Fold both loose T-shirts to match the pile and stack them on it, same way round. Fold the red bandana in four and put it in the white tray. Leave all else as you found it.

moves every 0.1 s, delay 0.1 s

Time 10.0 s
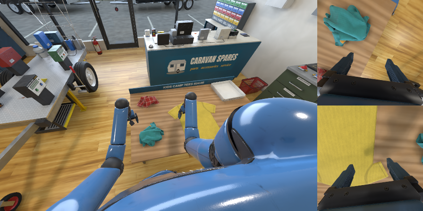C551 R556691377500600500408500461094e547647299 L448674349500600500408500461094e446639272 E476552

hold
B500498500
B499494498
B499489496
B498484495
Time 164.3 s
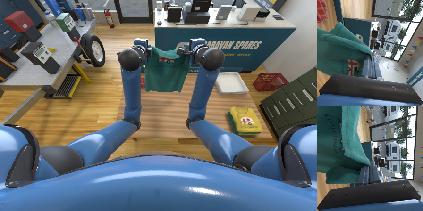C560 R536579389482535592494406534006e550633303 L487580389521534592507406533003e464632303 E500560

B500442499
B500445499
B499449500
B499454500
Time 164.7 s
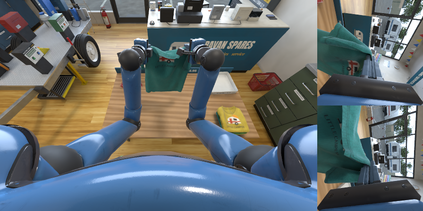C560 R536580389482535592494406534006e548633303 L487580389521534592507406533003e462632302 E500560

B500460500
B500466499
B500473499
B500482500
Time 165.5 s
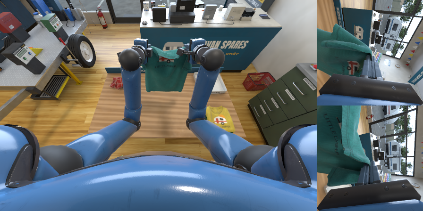C560 R536580389482535592494406534006e548633303 L486580389520534592507406533003e462632302 E500560

hold
hold
hold
hold
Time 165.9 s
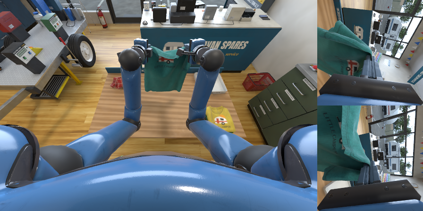C560 R536579389482534592493406533006e549633303 L487580389521534592507406533003e464632302 E500560

hold
hold
hold
R500500503 L499500503
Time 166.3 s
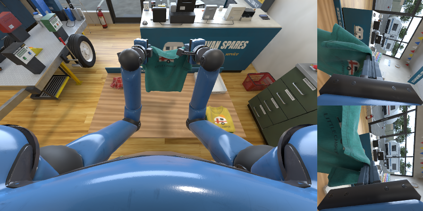C560 R536580389482534592493406533006e549633303 L487580389521534592507406533003e463632302 E500560

R500500506 L499500506
R499500510 L497500510
R497500513 L496501513
R496501517 L495501517500499500500
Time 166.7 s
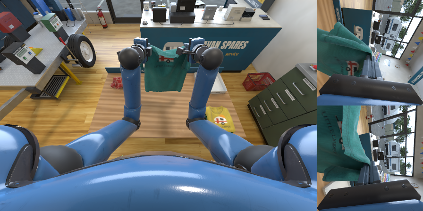C560 R536580391482534592493406534006e549632304 L486580392520534592507406533003e462631303 E500560

R496501520500501500500 L493501520
R496502524 L492501523500499500500
R496502527 L492502526
R496503528 L492503527500499500500
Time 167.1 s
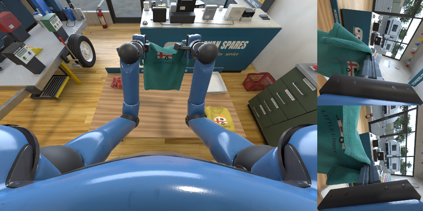C560 R534580400483534592494406534006e548630307 L483580401519534592507406533003e461629307 E500560

R496504528500501500500 L492504527
R496504527 L492505527500499500500
R496505527 L492504527
R497507527501501500500 L493506527500499500500
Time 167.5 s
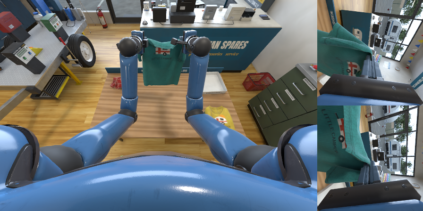C560 R533582413483535592494406534006e547626311 L480582413518534592506406534003e459625311 E500560

R497508527 L493508526
R498509526500501500500 L495510526500499501500
R499511526499501500500 L496510526500499501500
R499512525499501500500 L496512525500499500500
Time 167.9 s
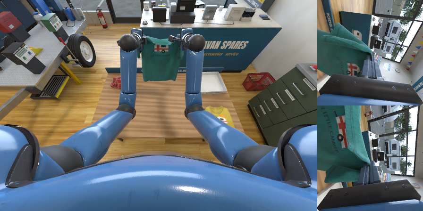C560 R531586425485535593494406534006e546622315 L477586426517535592506406534003e457622315 E500560

R499514524499501500500 L496514524499499500500
R499514524 L497514524499499500500
R500515523500501500500 L498515523499499500500
R500514520499501500500 L498514520
